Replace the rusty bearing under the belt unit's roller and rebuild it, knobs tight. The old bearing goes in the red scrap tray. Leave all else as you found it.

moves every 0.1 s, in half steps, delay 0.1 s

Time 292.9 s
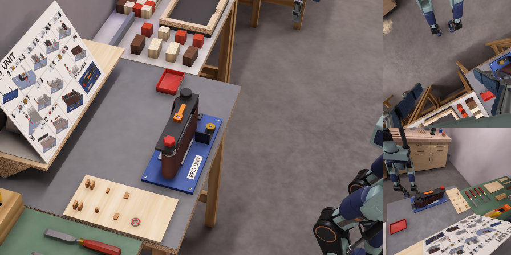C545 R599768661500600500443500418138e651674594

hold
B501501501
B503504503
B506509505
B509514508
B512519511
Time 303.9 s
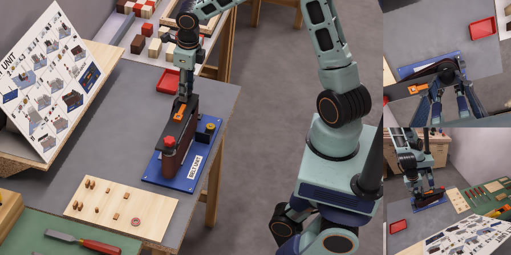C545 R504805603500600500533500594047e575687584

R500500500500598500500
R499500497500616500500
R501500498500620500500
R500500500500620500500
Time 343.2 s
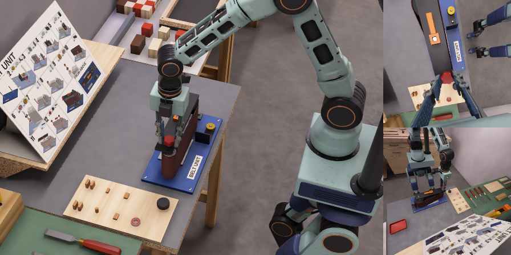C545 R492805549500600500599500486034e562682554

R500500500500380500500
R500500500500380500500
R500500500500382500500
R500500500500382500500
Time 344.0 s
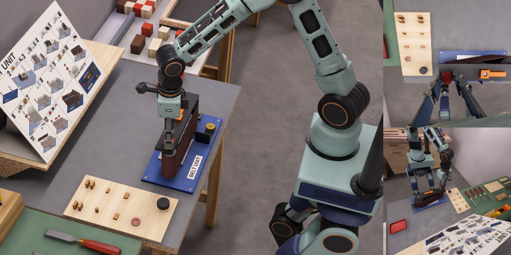C545 R492805550501600500494500600035e562686568

hold
R500500500500508500500
R500500500500550500500
R500500500500596500500
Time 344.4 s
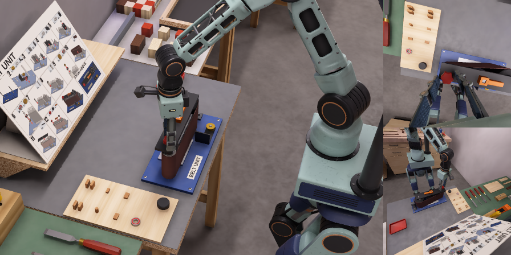C545 R492805550500600500485500599047e562686570

R501500498500616500500
R500498500500618500500
R502500501500620500500
R500500500500620500500
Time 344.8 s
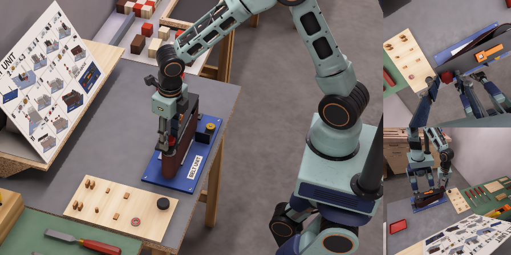C545 R492805550500600500560500580047e562684563

R501500498500618500500
R500500500500618500500
R502500501500620500500
R500500500500620500500
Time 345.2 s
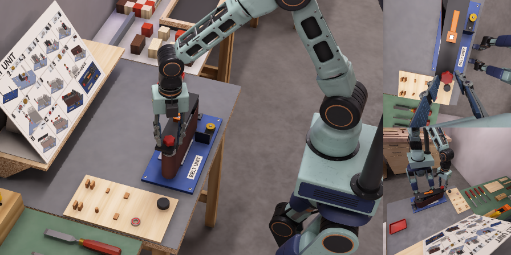C545 R492805549500600499600500504047e562682556

R500500500500620500500
R500500500500620500500
R500500500501618498500
R499500502501618498500
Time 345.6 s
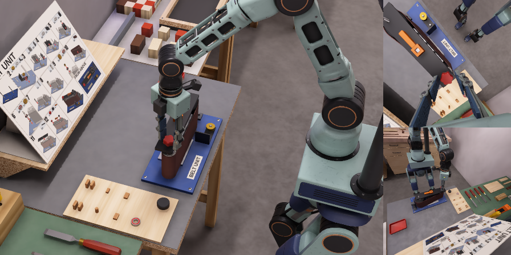C545 R491805549499600500565500424047e562682550

R498500499500620500500
R500500500502620501500
R500500500500618500500
R500500500500618500500
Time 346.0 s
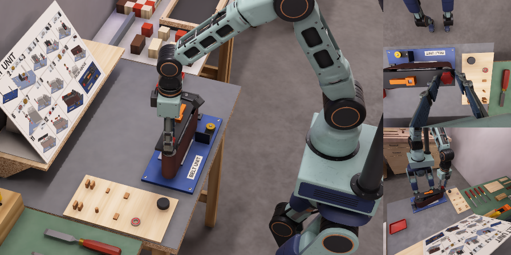C545 R491805550500600501481500402047e561681545

R500500500500620500500
R501500498500620500500
R500500500500618500500
R500500500500618500500
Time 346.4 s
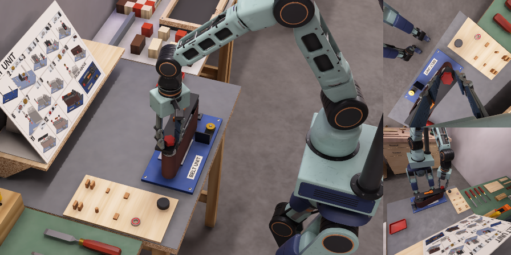C545 R491805550500600500411500454047e561682539

R500500500502620501500
R500500500502618501500
R500500500500620500500
R500500500500618500500
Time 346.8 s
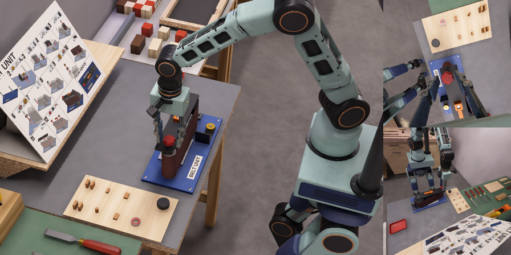C545 R491805551500600501408500540047e560682533

R500500500500620500500
R500500500500620500500
R500500500500620500500
R500500500500612500475e493514456
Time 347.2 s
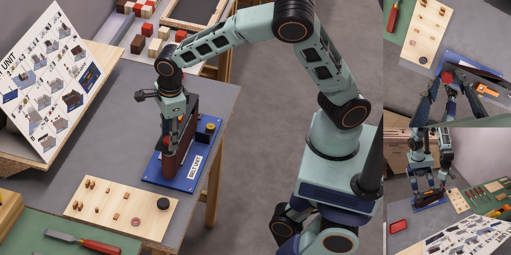C545 R492805550501600500473500596047e559684527

R500500500502570501500
R500500500502524501500
R499500502500504500500
R500500500
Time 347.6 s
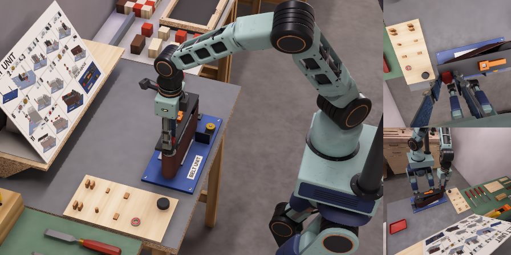C545 R492805550500600500527500596035e559686521

hold
hold
hold
R500500500500450500500
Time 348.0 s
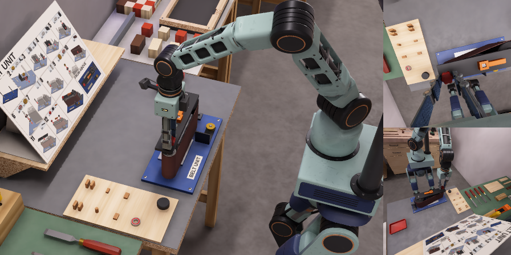C545 R492805550500600500527500596034e559686521

R500500500500400500500
R500500500500382500500
R500500500500380500500
R500500500500380500500
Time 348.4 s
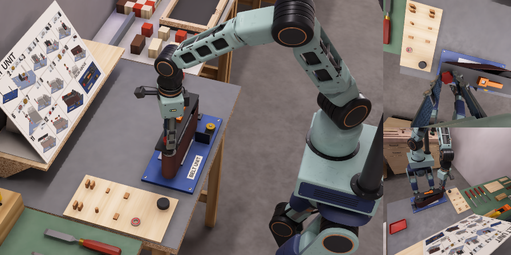C545 R492805551500600500469500595034e559684526

R501500498500380500500
R501500498500380500500
R501500498500380500500
R501502498500380500500
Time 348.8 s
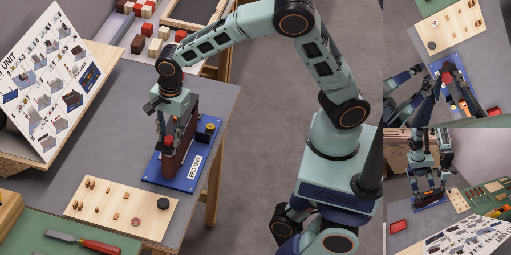C545 R491805551500600501406500535034e560682533

R501502498500380500500
R501500498501380498500
R503500499501382498500
R503500499500380500500
